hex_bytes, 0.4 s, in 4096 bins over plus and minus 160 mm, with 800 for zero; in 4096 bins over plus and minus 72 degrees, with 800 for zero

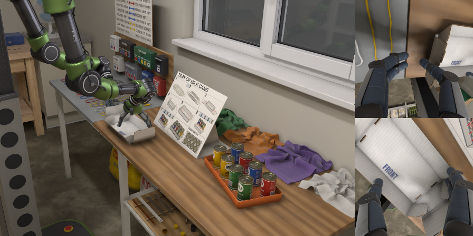R -195 778 1631, 1 95 30, 100 1 -5, 126, tips 0 -76 145, 12 74 147, -12 74 146. L -336 773 1842, 12 98 -18, 55 -22 -80, 23, tips 0 21 145, 12 -19 146, -12 -20 147. Base. Camera 1638, 1 41 91, 100 -1 0

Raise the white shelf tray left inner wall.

8677FA7DC89F8FB511000800800800800800800800800800800800800800800800CF1800800800800800800800800800800800800
